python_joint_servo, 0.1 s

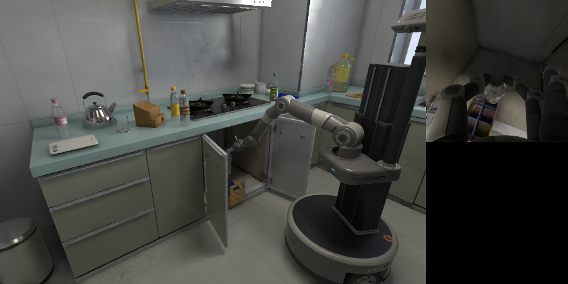R joints 55 70 -1 77 -11 -28 107, 566 -687 468, 56 -61 -56, -72 -69 4, 23, tips 0 -24 175, 30 95 176, 0 21 178, -30 94 176. Torso joints 447. Base. Camera 859 1037 1290, -9 -92 -39, -99 11 -3
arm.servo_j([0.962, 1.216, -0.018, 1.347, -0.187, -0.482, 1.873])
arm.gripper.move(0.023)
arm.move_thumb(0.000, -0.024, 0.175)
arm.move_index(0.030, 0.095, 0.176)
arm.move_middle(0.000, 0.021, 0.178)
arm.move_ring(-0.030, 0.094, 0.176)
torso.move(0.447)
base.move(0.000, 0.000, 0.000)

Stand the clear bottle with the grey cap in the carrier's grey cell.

arm.servo_j([0.954, 1.263, -0.028, 1.311, -0.163, -0.493, 1.858])
arm.gripper.move(0.008)
arm.move_thumb(0.000, -0.001, 0.165)
arm.move_index(0.030, 0.094, 0.176)
arm.move_middle(0.000, -0.015, 0.160)
